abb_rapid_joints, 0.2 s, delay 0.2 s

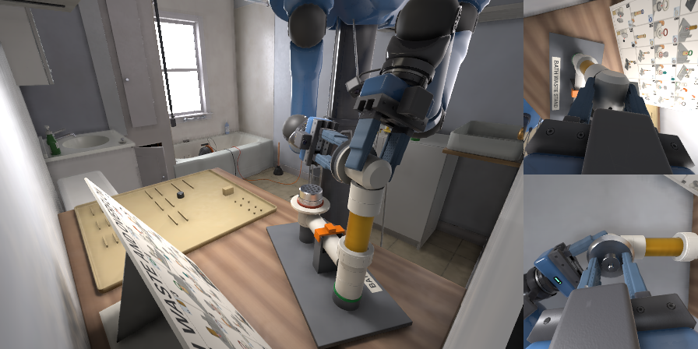R joints 12 -20 134 49 -34 35, 511 -214 1126, 98 22 0, 5 -18 -98, 35. L joints -38 44 86 5 -104 56, 580 -192 1132, 30 -34 -89, 21 -89 41, 46. Torso joints 720. Base. Camera 925 -355 1268, -92 0 -39, 0 100 -1
T_ROB_R: MoveAbsJ [12.4,-19.7,133.6,49.4,-34.0,35.1], vmax, fine, tool0;
T_ROB_R: g_MoveTo 35.3;
T_ROB_L: MoveAbsJ [-37.5,44.5,86.4,5.0,-104.1,55.9], vmax, fine, tool0;
T_ROB_L: g_MoveTo 46.3;
Set_torso [720.5];
Set_base [0.0,0.0,0.0];

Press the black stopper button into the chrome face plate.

T_ROB_R: MoveAbsJ [25.9,-16.3,138.0,41.7,-50.2,28.3], vmax, fine, tool0;
T_ROB_L: MoveAbsJ [-37.6,44.5,86.4,4.9,-104.1,55.9], vmax, fine, tool0;
T_ROB_L: g_MoveTo 36.5;
